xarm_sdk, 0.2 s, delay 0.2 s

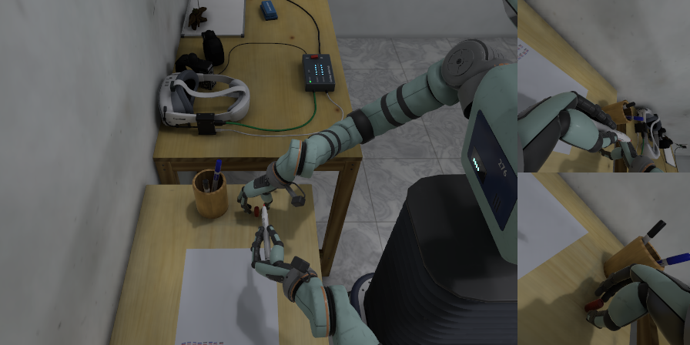R 551 -101 26, 0 0 -100, 100 -7 0, 22, tips 13 21 105, 20 56 106, 5 57 105. L 530 58 170, 6 -100 2, -82 -3 57, 3, tips 13 -30 104, 20 -44 105, 5 -48 106. Camera 540 479 843, 0 -65 -76, -100 0 -1
right.set_servo_cartesian([551.5, -101.1, 26.1, 179.8, 0.0, 85.9])
right.set_gripper_position(236)
right.move_thumb(12.8, 21.3, 104.6)
right.move_index(19.8, 55.6, 105.6)
right.move_middle(5.0, 56.9, 105.2)
left.set_servo_cartesian([529.6, 57.5, 170.3, 87.6, -55.2, 5.4])
left.set_gripper_position(35)
left.move_thumb(12.8, -30.3, 104.4)
left.move_index(20.2, -44.4, 105.5)
left.move_middle(5.1, -48.0, 105.5)

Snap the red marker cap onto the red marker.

right.set_gripper_position(78)
right.move_thumb(12.8, 29.1, 104.7)
right.move_index(19.9, 46.0, 105.7)
right.move_middle(5.0, 48.8, 105.3)
left.set_servo_cartesian([529.5, 57.5, 170.4, 87.5, -55.2, 5.4])
left.set_gripper_position(0)
left.move_thumb(13.9, -41.7, 100.4)
left.move_index(18.2, -39.5, 103.5)
left.move_middle(4.7, -40.2, 101.7)
